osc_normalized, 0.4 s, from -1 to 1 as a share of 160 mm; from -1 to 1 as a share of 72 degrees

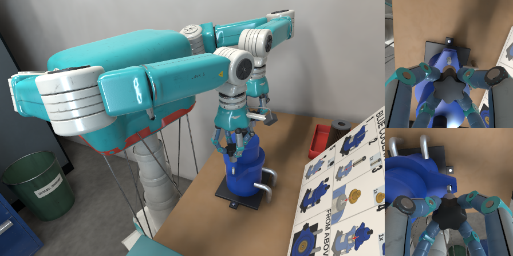R 428 21 227, -1 0 -100, -54 -84 0, 30, tips 0 -21 123, 22 0 123, 0 23 123, -22 0 123. L 376 188 227, 0 0 -100, 31 95 0, 30, tips 0 22 122, 22 0 122, 0 -21 122, -22 0 122. Base. Camera 713 -342 596, -64 54 -54, 69 71 -12

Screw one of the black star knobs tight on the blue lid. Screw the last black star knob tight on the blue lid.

[-0.004, 0.001, -0.059, 0.000, 0.000, 0.000, 0.75, 0.000, 0.000, 0.000, 0.000, 0.000, 0.000, 0.000, 0.000, 0.000, 0.000, 0.000, 0.000, 0.001, 0.002, -0.060, 0.000, 0.000, 0.000, 0.75, 0.000, 0.000, 0.000, 0.007, 0.006, 0.001, 0.000, 0.000, 0.000, 0.003, 0.006, 0.001, 0.000, 0.000, 0.000]
